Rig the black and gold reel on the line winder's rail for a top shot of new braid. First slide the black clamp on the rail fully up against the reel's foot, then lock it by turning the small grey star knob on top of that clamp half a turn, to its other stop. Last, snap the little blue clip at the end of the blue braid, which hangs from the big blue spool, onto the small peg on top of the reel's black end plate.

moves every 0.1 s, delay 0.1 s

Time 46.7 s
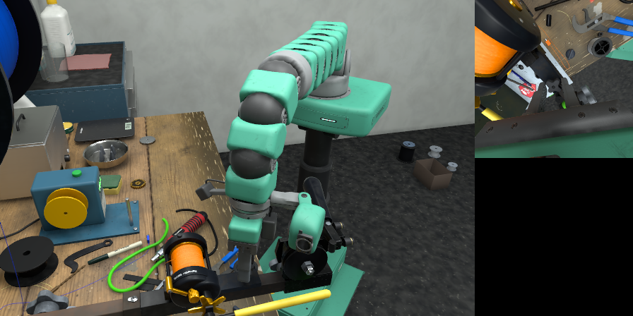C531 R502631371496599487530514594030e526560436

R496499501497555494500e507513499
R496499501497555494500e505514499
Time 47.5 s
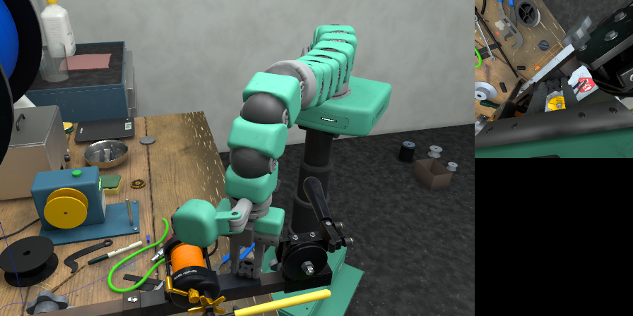C531 R502631372496599487593499464029e529567436

R496498501498545495500
R496498501498536495500
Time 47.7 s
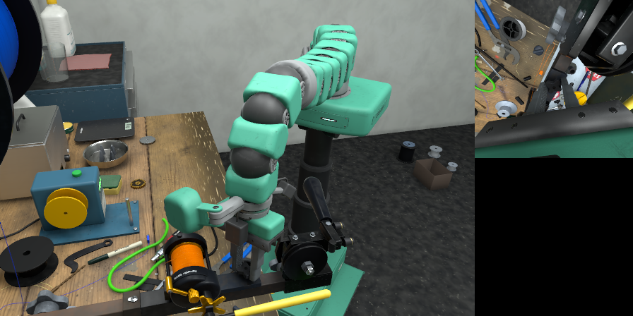C531 R502631372495599486574494433029e529567436

R497498501498528496500e497493501
R497498501498522497500e497487501
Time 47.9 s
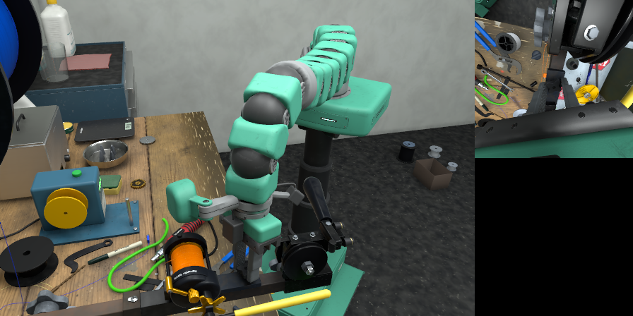C531 R502631372496599486556491418029e529567435

R497498501499517498500
R497498501499514498500
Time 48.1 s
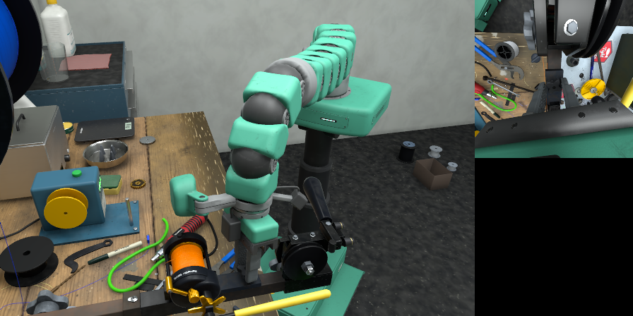C531 R502631371496599486544489411029e529565436

R497498501499511499500
R497498501499510499500
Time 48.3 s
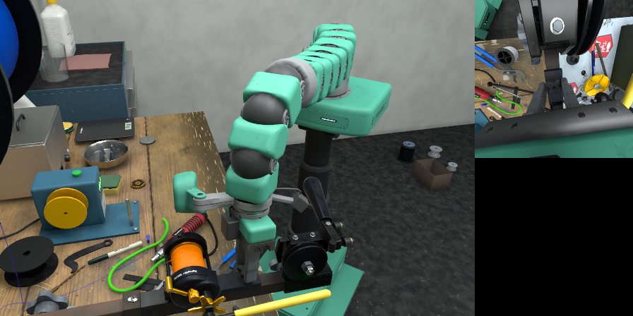C531 R502631372496599486537489408029e529565436

R497498501499510499500
R500498501500498500500
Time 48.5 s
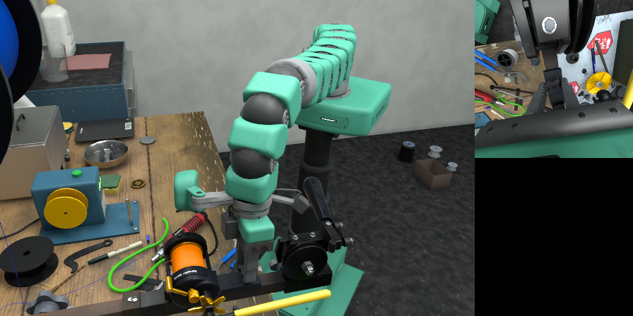C531 R501631371496599486530488405030e529566436

hold
hold
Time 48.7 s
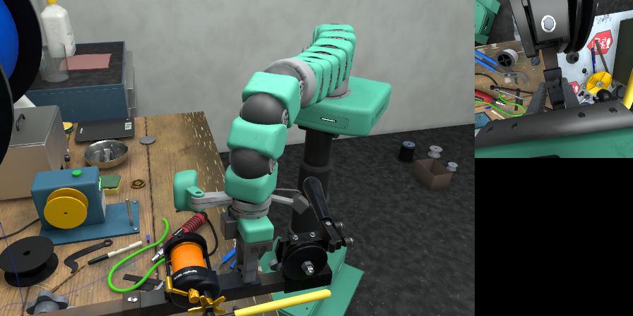C531 R501631371496599486531488406030e529566436

hold
hold
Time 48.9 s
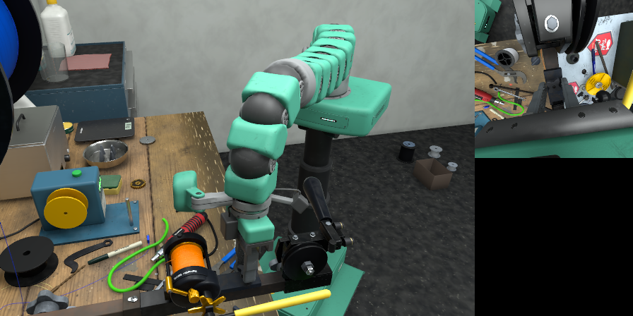C531 R501631371496599486533489406029e528566436

R501499501500501500513
hold
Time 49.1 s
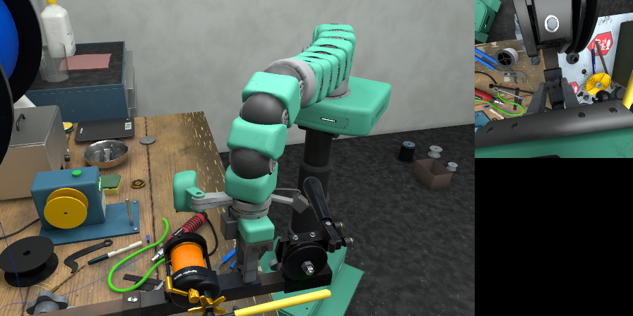C531 R501631371496599486533488406029e528565436

hold
hold
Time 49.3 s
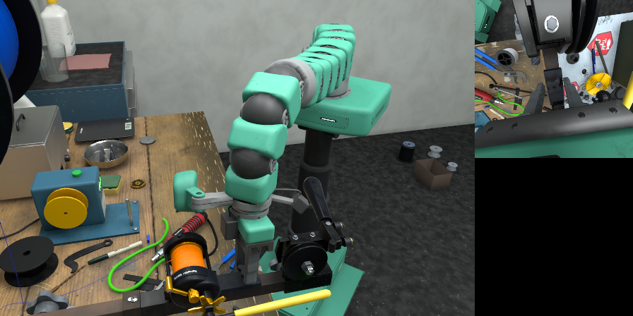C531 R501631371496599486533489406042e529566436

R500495501500500500500
R501486501e498487501
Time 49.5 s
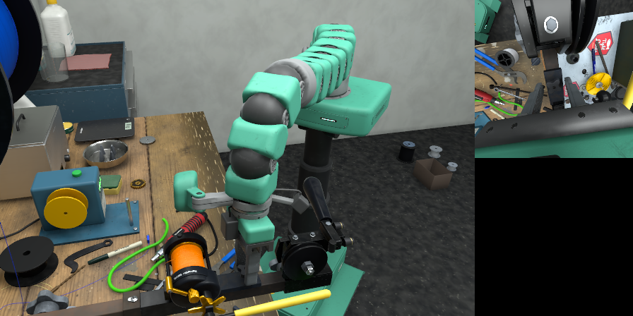C531 R501631372496599486533489406042e529566436

R500477503500499500500e496473505
R498475511500497501500
